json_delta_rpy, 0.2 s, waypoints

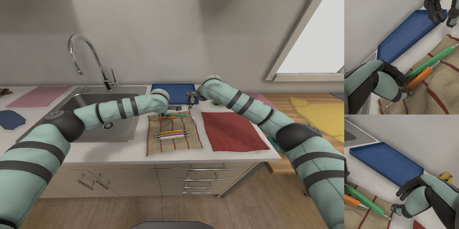R 637 -92 977, 0 27 -96, 100 -2 0, 18, tips 12 24 104, 18 55 105, 4 55 105. L 601 41 932, 1 -7 -100, -99 -16 0, 15, tips 13 -26 104, 18 -54 105, 3 -54 105. Base. Head 0 35. Camera 155 -1 1363, 73 0 -68, 0 -100 0

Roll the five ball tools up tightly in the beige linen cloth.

{"right": {"position": {"x": 0.1, "y": -0.1, "z": -0.1}, "thumb": {"thumb_x": 0.2, "thumb_y": 0.4, "thumb_z": 0.1}, "index": {"index_x": 0.0, "index_y": -0.5, "index_z": 0.0}, "middle": {"middle_x": 0.0, "middle_y": -0.4, "middle_z": 0.0}}, "left": {"position": {"x": -0.8, "y": 0.2, "z": -5.7}, "rotation": {"roll": -0.1, "pitch": 0.0, "yaw": 0.0}, "grip": 0.20, "thumb": {"thumb_x": 0.1, "thumb_y": 0.2, "thumb_z": 0.0}, "index": {"index_x": 0.0, "index_y": 0.4, "index_z": 0.0}, "middle": {"middle_x": 0.0, "middle_y": 0.4, "middle_z": 0.0}}, "base": {"forward": 0.1, "left": -0.1, "turn_left": 0.0}}
